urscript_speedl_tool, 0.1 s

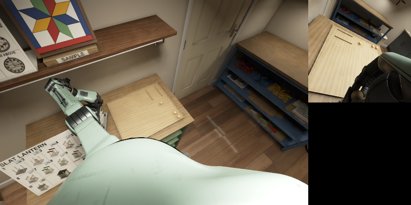R -403 746 483, 0 100 1, 99 0 14, 15, tips 19 39 149, 31 73 150, 8 74 149, -13 52 67. Base. Camera 936, 0 83 55, 100 0 0

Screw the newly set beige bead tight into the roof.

speedl(in_tool([0.000, 0.000, 0.000, 0.00, 0.00, 0.00]), a=5)
rq_move(254)
set_thumb([0.002, -0.034, 0.013])
set_index([0.003, 0.019, 0.008])
set_middle([0.003, 0.011, 0.011])
set_ring([0.000, 0.000, 0.000])
set_base([0.000, 0.000, 0.00])
